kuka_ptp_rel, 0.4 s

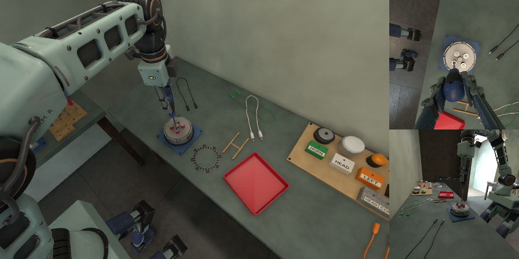R joints 22 24 45 82 -17 81 -98, 521 94 251, -1 1 -100, 86 52 0, 31. Torso joints 301. Base. Camera 316 -253 689, 35 41 -84, 66 -75 -9

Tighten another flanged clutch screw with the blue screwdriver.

PTP_REL {A1 -6.94, A2 -2.48, A3 -10.16, A4 0.48, A5 4.35, A6 -1.20, A7 46.87}
GRIP(22.7)
